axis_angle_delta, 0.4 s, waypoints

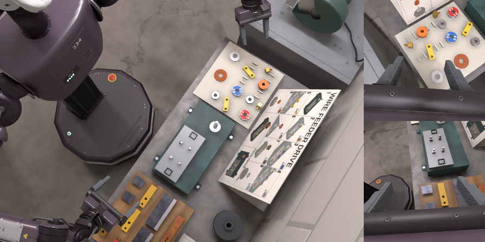R 447 -233 214, 4 75 -66, 100 -8 -2, 110. L 507 455 167, 48 -35 -80, -61 -79 -2, 70. Base. Camera 633 -167 1401, -13 18 -97, 82 57 0

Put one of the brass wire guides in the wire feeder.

right position: 0.0 -1.0 -1.2; rotation: -0.90 -0.40 0.16 3.1
left position: 9.6 -1.9 -9.1; rotation: 0.56 0.83 0.02 13.3; gripper: 2.5
base: 0.0 0.0 0.0
